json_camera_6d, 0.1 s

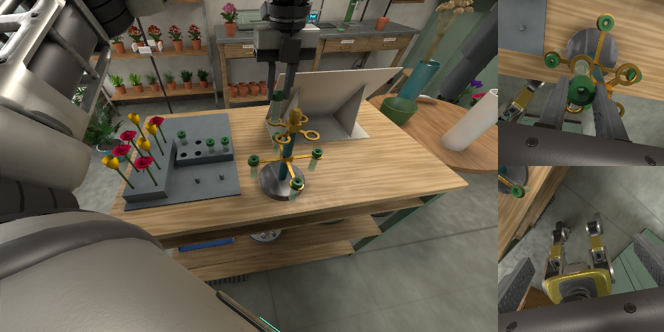R 227 -49 128, 0 67 74, 87 37 -33, 110. L 66 -165 403, 0 67 74, 99 -9 8, 27. Base. Head 30 48. Camera 485, 0 -67 -74
{"right": {"position": [0.227, -0.049, 0.128], "rotation": [0.500, -0.644, 0.579, 0.866, 0.373, -0.334], "gripper": 0.110}, "left": {"position": [0.066, -0.165, 0.403], "rotation": [-0.124, -0.739, 0.663, 0.992, -0.091, 0.084], "gripper": 0.027}, "base": [0.000, 0.000, 0.000], "head": [0.523, 0.838]}

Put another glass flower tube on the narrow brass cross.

{"right": {"position": [0.227, -0.049, 0.128], "rotation": [0.500, -0.644, 0.579, 0.866, 0.373, -0.334], "gripper": 0.110}, "left": {"position": [0.066, -0.146, 0.424], "rotation": [-0.123, -0.738, 0.663, 0.992, -0.090, 0.084], "gripper": 0.000}, "base": [0.000, 0.000, 0.000], "head": [0.522, 0.838]}
